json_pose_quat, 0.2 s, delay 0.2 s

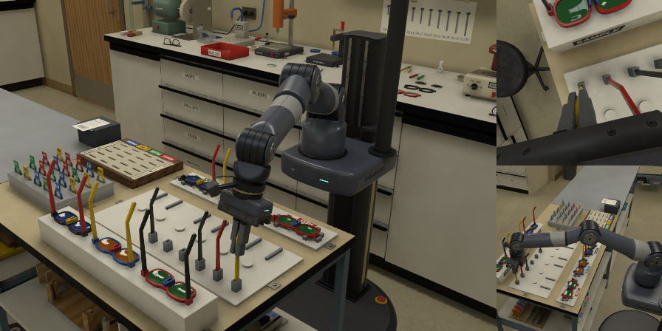R 739 241 105, 24 -1 -97, -2 -100 0, 4. Base. Camera 1452 892 730, -69 -60 -41, -66 75 1
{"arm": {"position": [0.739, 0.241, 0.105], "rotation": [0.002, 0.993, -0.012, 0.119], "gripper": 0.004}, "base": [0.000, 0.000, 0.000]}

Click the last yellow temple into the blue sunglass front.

{"arm": {"position": [0.709, 0.222, 0.128], "rotation": [0.002, 0.993, -0.012, 0.120], "gripper": 0.000}}
